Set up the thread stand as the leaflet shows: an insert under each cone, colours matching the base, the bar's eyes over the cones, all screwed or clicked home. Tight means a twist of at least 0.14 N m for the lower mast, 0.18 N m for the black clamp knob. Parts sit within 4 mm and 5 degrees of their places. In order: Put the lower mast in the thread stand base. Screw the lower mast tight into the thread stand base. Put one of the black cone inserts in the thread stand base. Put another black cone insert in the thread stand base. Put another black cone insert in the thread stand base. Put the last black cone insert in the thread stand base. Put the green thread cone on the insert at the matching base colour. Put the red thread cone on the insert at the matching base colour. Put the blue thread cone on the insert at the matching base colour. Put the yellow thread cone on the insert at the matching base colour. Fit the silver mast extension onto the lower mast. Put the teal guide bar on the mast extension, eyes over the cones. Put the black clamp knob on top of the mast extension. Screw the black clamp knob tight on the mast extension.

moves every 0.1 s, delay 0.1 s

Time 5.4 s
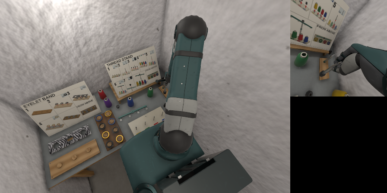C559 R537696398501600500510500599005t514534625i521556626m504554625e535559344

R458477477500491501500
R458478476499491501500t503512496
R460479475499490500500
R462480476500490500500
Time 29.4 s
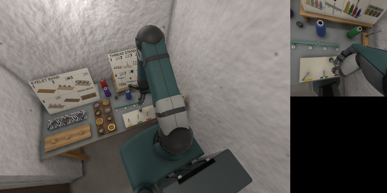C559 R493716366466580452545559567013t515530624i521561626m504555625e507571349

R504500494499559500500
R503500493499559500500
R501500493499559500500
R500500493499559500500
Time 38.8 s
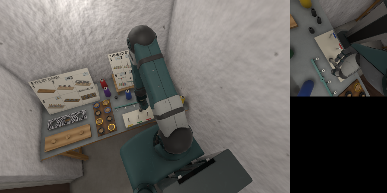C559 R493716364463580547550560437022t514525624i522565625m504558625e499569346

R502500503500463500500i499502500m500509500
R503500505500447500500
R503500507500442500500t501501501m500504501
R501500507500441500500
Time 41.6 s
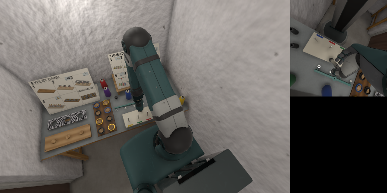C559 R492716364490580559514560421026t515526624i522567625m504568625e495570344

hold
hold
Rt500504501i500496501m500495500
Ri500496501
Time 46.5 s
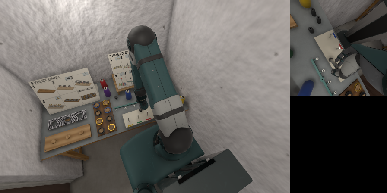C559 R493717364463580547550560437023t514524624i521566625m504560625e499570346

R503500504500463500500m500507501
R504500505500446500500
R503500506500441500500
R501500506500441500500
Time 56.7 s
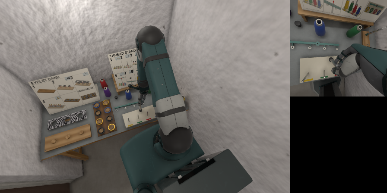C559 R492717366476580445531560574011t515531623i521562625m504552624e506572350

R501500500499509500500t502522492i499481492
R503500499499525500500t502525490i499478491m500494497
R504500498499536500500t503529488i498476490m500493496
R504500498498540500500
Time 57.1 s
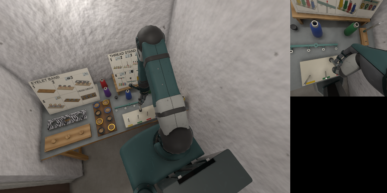C559 R493717366463581453548559565009t515532623i523562625m504551623e507571350

R504500498498541500500m500495498
R504501496497540500500t507528489i502477491
R503501497497531500500t504515496i502488496m500497499
R502501499497516499500t502500500i500501500m501500500
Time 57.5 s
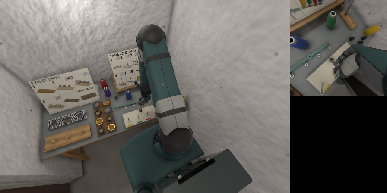C559 R493717365443580482575560528008t511532622i518562625m504549623e507570349

Rt502498500i499503500m500504500
Rt502497500i499505500m500506500
Rt503495500i500507500m500511500
R500500501t504495501i502505500m500518502
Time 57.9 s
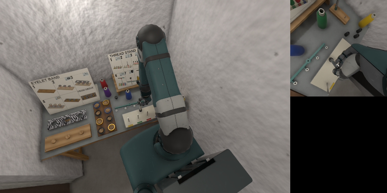C559 R493717365442580485577560520017t511527623i518566625m504553622e507571349

R500500500500499500500t505494501i502502500
Rt503497501i502499500m500508502
Rt501502501i502499500
Rm500500501
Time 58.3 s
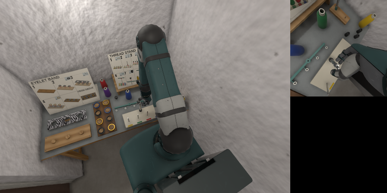C559 R493717365442580485577560521032t516522624i520569625m504568625e507571349

hold
hold
hold
R500489500
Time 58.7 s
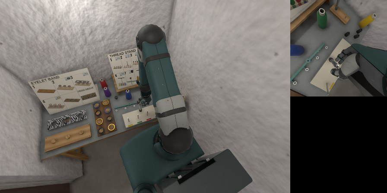C559 R493717365442580484577560521028t516525625i521569625m504568625e507571349

R501479500t499497500i500503500m500503500
R507475498
R516477499501501500500
R529486508504502501500t500499500
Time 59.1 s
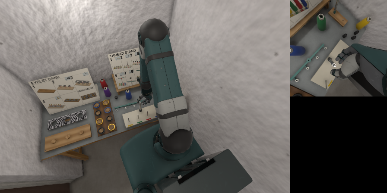C559 R497707365442580486577560521034t515522625i521571625m504571625e511562345

R538496519506501501500
R538496530508498500500
R533492537510494499500
R528490541513490498500
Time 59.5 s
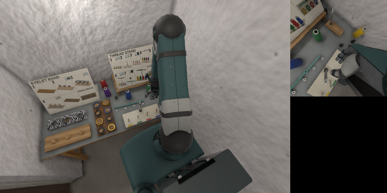C559 R511704377442581493576558530034t515522625i521571625m504571625e523561345

R525490543516488497500
R522491541518488495500
R519493536520488494500
R516496529524490493500
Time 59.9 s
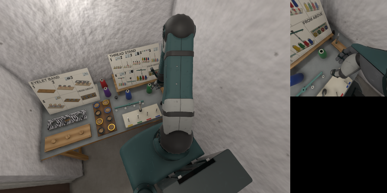C559 R521701395447585504571541557034t515522625i521572625m504571625e529562346

R513498523527492493500
R512500525527491491500
R513501530526490488500
R515503535524490485500
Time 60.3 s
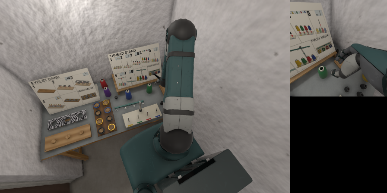C559 R527700408457585530564506576034t515522625i521572625m504571625e532569351

R517506539521490483500
R518510542517490481500
R518514544511490480500
R518518544501490481500
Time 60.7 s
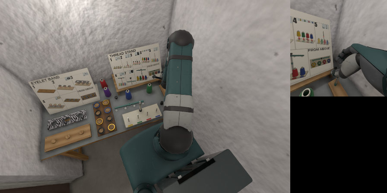C559 R534703424472585545551473582034t515522625i521572625m504571625e535580357

R519522544491491483500
R519525542483491485500
R518528539479490488500
R517532534478490490500
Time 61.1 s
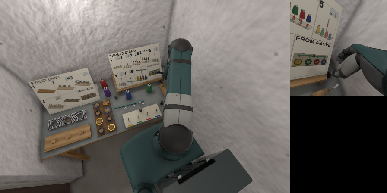C559 R543715444490597523529481594034t515522625i521572625m504571625e538594361

R516534529481491492500
R513532521486493494500
R509529514492494496500
R505523508497496497500
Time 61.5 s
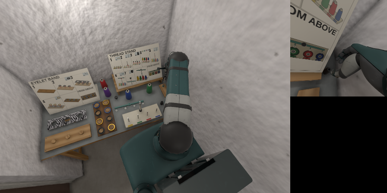C559 R549729453498600501517500599034t515522625i521572625m504571625e540614362

R503517504499497498500
R502509502
hold
hold
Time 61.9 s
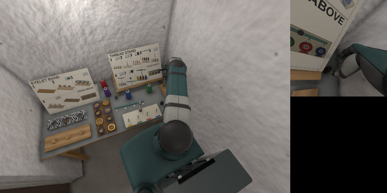C559 R550734455500600500515500599034t515522625i521572625m504571625e540621362

hold
R500510499
R499519499
R499524499
R499524499
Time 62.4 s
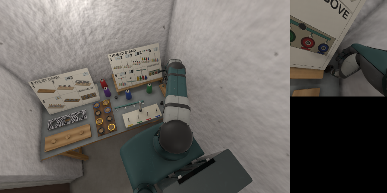C559 R550739454500600500515500599034t515522625i521572625m504571625e540628361

R500520499
R500514500
R500507500
hold
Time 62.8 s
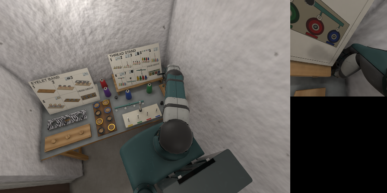C559 R550747454500600500515500599034t515522625i521572625m504571625e540637359

hold
Rt500506500i500496500m500495500
hold
Rt500506500i500496500m500495500
Rt500505500i500496500m500495500
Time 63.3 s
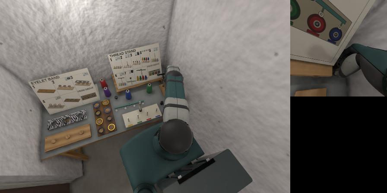C559 R550747454500600500515500599026t515527625i521568625m504567625e540637359

Rt500505500i500496500m500495500
Rt500505500i500496500m500495500
Rt500500499i500501500m500495500
Rt500503499i500499500m500499500
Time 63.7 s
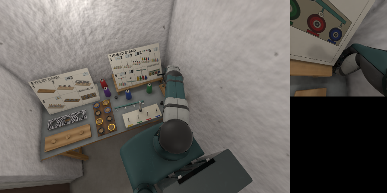C559 R550747454500600500515500599018t515530625i521565625m504562626e540637359

Rt501508498i500496499m500498499
Rt501514496i499492498m500498498
Rt501510497i500494498
Rm500497498
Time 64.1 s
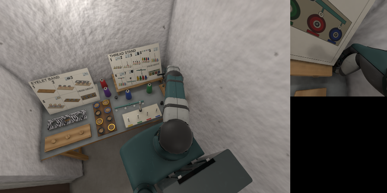C559 R550747454500600500515500599016t515532624i521565625m504562625e540637359

Rt500509498
Ri499493499
hold
Rt501510497
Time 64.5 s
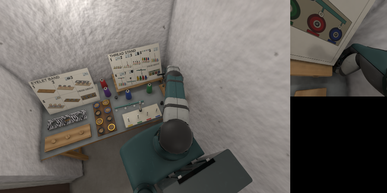C559 R550747454500600500515500599016t515532624i521565625m504562625e540637359

Ri500493498m501496499
R501500500t501511497
hold
hold
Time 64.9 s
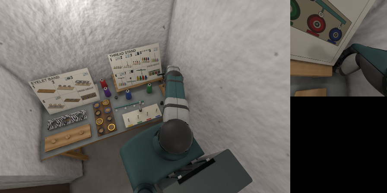C559 R550747454500600500515500599016t515532624i522564626m504562625e540637359

Rt501512497i499493498
hold
hold
R500488500i499492497
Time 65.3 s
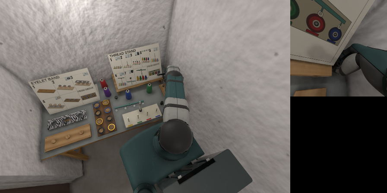C559 R550747454500600500515500599016t515532624i521564625m504562625e540637359

R500475499502500499500t501513496
R499461495508500498500
R496453489514500498500
R494449481521499497500
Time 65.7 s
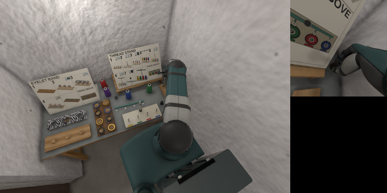C559 R549732452502599512514488598016t515532624i521565625m504562625e540614362

R492451473525499496500
R490455467526499496500
R489461462524499497500
R488469456517499498500
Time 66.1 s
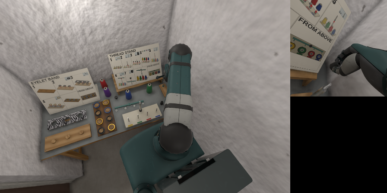C559 R546711440506588547512452587016t515532624i521565625m504562625e539595361

R487479451510499499500
R488495450
R488510450500499500500
R487520451498498500500
